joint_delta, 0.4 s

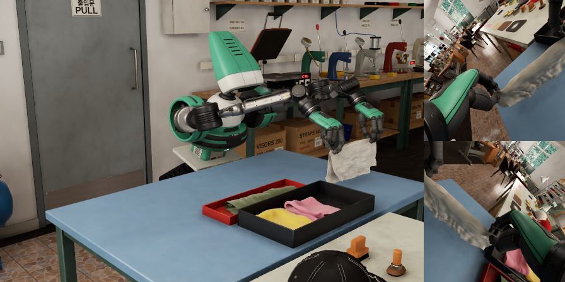R joints 122 27 -84 70 70 -69 36, 745 -100 140, 13 -1 -99, 98 15 13, 0, tips 16 42 122, 24 57 124, 6 57 124, -10 43 56, -22 42 51. L joints 130 30 -96 70 81 -61 35, 750 122 142, 14 -2 -99, -98 17 -14, 0, tips 16 -42 122, 23 -57 125, 6 -56 124, -10 -43 56, -22 -42 51. Torso joints 97. Base. Camera 1668 -1438 555, -73 64 -23, 66 75 -1

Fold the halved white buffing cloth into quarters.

R499569475640453521590499t501508497i499494498m500497499r500500500l501499501 L515572470645434529601500t500491497i499506498m500504498r500500500l500500500 B500500500
